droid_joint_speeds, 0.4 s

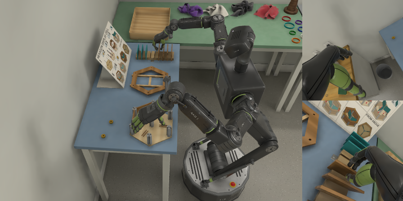R joints 73 102 -83 89 97 -43 -4, 378 -625 933, 0 0 -100, 98 -18 0, 15, tips 15 32 125, 24 62 126, 6 62 125, -10 40 66, -21 39 59. L joints 125 49 -80 72 86 -98 22, 523 339 1287, -1 0 -100, -100 0 1, 96, tips 15 12 123, 21 -106 124, 4 -106 125, -13 -107 122, -28 -104 102. Torso joints 402. Base. Camera 549 1027 2207, -4 -67 -75, -100 9 -3

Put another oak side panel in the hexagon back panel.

[0.01, 0.01, 0.01, -0.01, 0.01, -0.02, -0.01, 1.00, 0.000, 0.022, 0.002, 0.000, -0.023, 0.001, 0.000, -0.018, 0.000, 0.000, 0.000, 0.000, 0.000, 0.000, 0.000, 0.00, 0.00, 0.00, 0.00, 0.00, 0.00, 0.00, 0.00, 0.000, 0.000, 0.000, 0.000, 0.000, 0.000, 0.000, 0.000, 0.000, 0.000, 0.000, 0.000, 0.000, 0.000, 0.000, 0.000, 0.000, 0.000, 0.000]
